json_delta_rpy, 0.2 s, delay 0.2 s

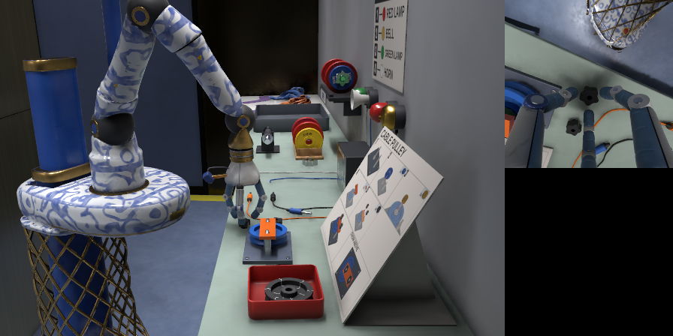R 397 100 885, 0 0 -100, -38 92 0, 39, tips 0 -28 147, 24 14 147, -24 13 147. Base. Camera 1038 -883 1345, -51 82 -27, 85 52 -3

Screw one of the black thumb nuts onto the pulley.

{"arm": {"position": {"x": -0.1, "y": 0.0, "z": -1.8}, "grip": 0.09, "thumb": {"thumb_x": 0.0, "thumb_y": 3.2, "thumb_z": 0.0}, "index": {"index_x": -2.7, "index_y": -1.6, "index_z": 0.1}, "middle": {"middle_x": 1.7, "middle_y": -2.0, "middle_z": 0.1}}}
